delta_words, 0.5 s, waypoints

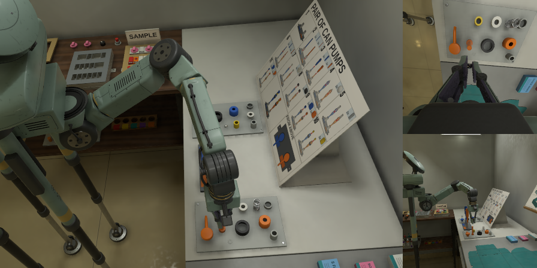R -3 912 457, 0 100 -1, 99 0 13, 9. Base. Camera 1053, -5 77 64, 100 7 0

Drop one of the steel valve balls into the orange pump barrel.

R left 6 up 107 away 46 tipaway 0 close 1
